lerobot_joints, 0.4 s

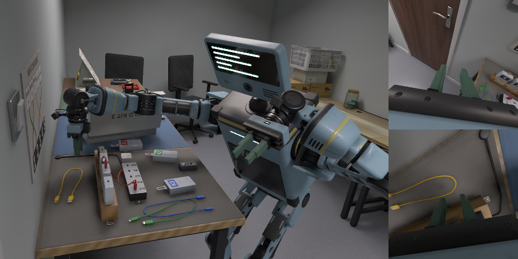R joints 127 38 -79 43 -97 102 43, 662 -434 90, 0 0 -100, -61 -79 0, 30. L joints 143 56 -71 128 -116 91 68, 528 235 311, 87 -1 -50, -1 -100 0, 30. Torso joints 321. Base. Camera 1111 636 630, -66 -66 -35, -73 68 9
{"right_j1.pos": 127.2, "right_j2.pos": 37.6, "right_j3.pos": -79.1, "right_j4.pos": 43.0, "right_j5.pos": -97.4, "right_j6.pos": 101.8, "right_j7.pos": 42.5, "right_grip.pos": 27, "left_j1.pos": 143.2, "left_j2.pos": 55.9, "left_j3.pos": -70.8, "left_j4.pos": 127.7, "left_j5.pos": -115.7, "left_j6.pos": 90.7, "left_j7.pos": 67.6, "left_grip.pos": 28, "t1.pos": 321.0, "forward.pos": 0.0, "left.pos": 0.0, "turn_left.pos": 0.0}

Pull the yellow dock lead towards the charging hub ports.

{"right_j1.pos": 124.0, "right_j2.pos": 38.0, "right_j3.pos": -79.6, "right_j4.pos": 42.3, "right_j5.pos": -98.0, "right_j6.pos": 98.6, "right_j7.pos": 41.9, "right_grip.pos": 27, "left_j1.pos": 143.2, "left_j2.pos": 56.2, "left_j3.pos": -70.7, "left_j4.pos": 127.9, "left_j5.pos": -115.6, "left_j6.pos": 90.7, "left_j7.pos": 67.5, "left_grip.pos": 28, "t1.pos": 321.1, "forward.pos": 0.0, "left.pos": 0.0, "turn_left.pos": 0.0}
